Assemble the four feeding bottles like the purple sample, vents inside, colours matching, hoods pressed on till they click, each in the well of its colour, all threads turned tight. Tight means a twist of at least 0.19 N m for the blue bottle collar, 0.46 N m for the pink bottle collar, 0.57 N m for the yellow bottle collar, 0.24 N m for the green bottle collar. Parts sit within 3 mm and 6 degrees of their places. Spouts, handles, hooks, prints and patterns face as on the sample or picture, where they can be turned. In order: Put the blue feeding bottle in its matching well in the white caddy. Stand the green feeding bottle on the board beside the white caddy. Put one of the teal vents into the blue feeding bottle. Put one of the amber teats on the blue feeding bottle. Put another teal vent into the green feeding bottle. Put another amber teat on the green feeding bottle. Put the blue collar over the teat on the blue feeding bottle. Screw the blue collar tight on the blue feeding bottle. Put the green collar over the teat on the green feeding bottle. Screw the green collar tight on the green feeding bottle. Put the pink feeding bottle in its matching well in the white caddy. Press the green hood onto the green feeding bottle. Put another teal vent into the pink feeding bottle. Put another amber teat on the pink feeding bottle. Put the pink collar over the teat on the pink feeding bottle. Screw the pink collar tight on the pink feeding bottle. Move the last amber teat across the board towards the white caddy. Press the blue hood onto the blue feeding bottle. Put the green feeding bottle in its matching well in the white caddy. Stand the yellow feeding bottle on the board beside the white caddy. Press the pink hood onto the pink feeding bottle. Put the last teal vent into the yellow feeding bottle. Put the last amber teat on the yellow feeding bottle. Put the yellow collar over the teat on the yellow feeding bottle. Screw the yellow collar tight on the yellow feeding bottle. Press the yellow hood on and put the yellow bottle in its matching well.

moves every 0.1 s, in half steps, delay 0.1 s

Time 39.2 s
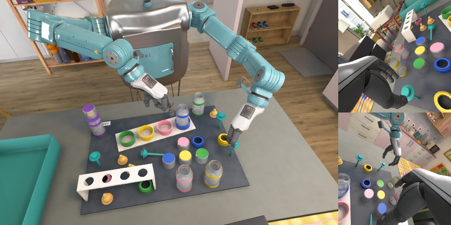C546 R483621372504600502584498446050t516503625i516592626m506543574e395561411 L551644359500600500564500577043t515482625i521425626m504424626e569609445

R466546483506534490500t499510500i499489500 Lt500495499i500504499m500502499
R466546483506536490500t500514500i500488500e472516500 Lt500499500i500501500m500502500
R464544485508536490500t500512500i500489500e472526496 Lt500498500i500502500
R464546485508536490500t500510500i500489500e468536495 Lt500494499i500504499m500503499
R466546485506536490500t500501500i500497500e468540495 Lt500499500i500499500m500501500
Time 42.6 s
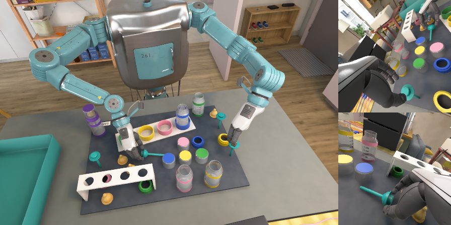C546 R463669361535594500502500400020t515522624i515571625m506544574e383594407 L552643359500600500563500577037t515479624i521427625m504427625e569609446

hold
hold
hold
Rt500505500i500495500
hold
Rt500505500
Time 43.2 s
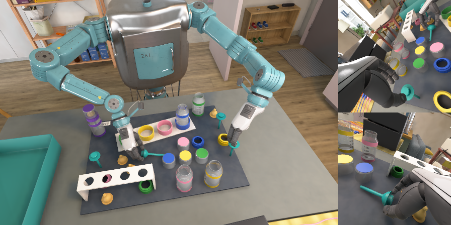C546 R463669361535594500502500400017t515524624i515569625m506544574e383594407 L552643359500600500563500577037t515479624i521427625m504427625e569609446

Rt500504500i500495500
Rt500504500i500495500
Rt500504500i500495500
Rt500499500
Rt500503499i500496499m500500499
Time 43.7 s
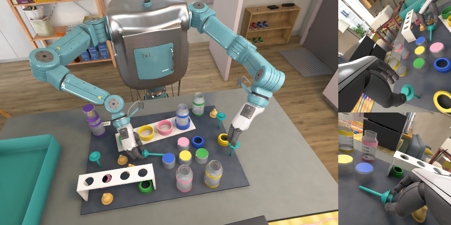C546 R463669361535594500502499400010t515529625i515564626m506544574e383594407 L552643359500600500564500577037t515479624i521427625m504427625e569609446

R500492500m500500497
R500476500t500506499i500496499
R500458500496496504500m500500497
R502448502488486510500m500500497e496462504
R502442502482478514500i501495499m500500497e496456506
